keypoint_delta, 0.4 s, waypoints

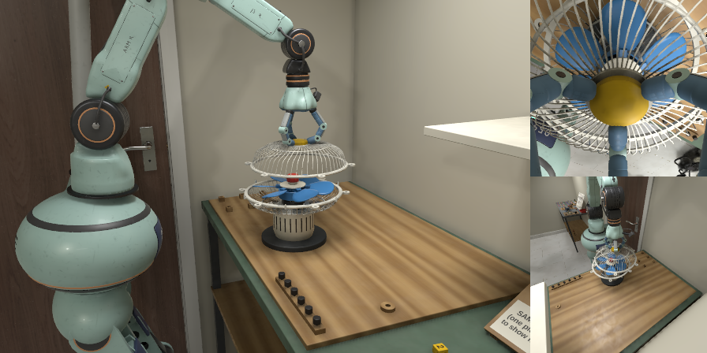R 79 227 1130, 0 100 1, 37 1 -93, 43, tips 0 -29 132, 26 14 132, -26 14 131. Base. Camera 494, -1 27 96, 100 3 0

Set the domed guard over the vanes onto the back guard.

R483540474505499485494499513t500515492i478489486m522488486
